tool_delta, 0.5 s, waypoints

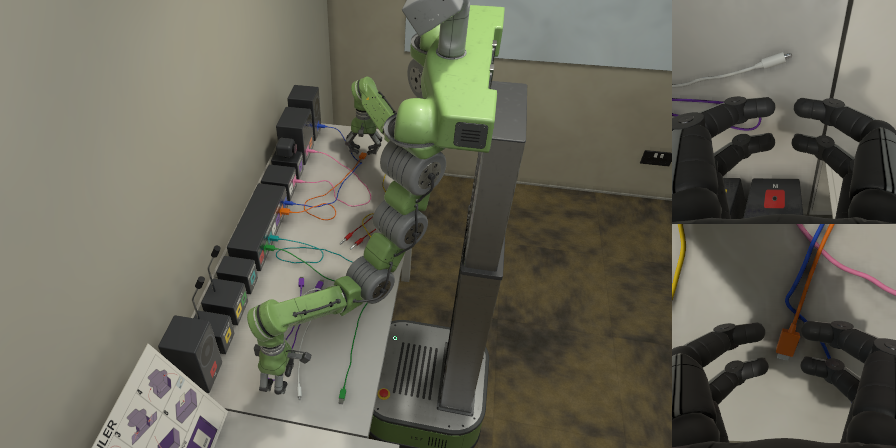R 49 1365 1793, -2 99 -12, -99 0 14, 29, tips 18 -23 131, 18 22 131, -18 23 131, -18 -23 131. L -197 1324 804, 0 100 0, -23 0 -97, 14, tips 19 15 130, 18 -15 130, -18 -16 130, -18 15 130. Base. Camera 2249, -3 70 72, 100 4 0

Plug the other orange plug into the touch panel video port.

R511504478500500506490t500505500i500495500m500495500r500505500 L500499500500500500499t500500500i500499500m500500500r500501500 B500500500
